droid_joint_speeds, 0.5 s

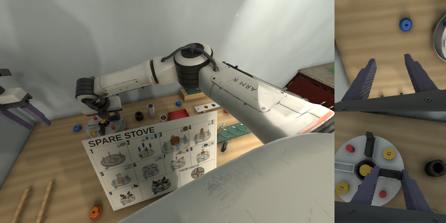R joints 93 -5 -107 68 -104 68 -95, 576 76 925, 40 2 -92, -10 -99 -7, 45. L joints 101 34 -114 48 109 -83 4, 612 361 976, 0 0 -100, -12 -99 0, 60. Torso joints 401. Base. Head -24 49. Camera 142 -32 1367, 60 -27 -75, -41 -91 0

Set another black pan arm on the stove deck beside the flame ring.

[-0.01, 0.02, -0.02, 0.05, -0.02, -0.01, 0.04, 0.73, 0.00, 0.00, 0.00, -0.01, 0.00, 0.00, 0.00, 0.53, 0.000, 0.000, 0.000, 0.000, 0.00, 0.00]
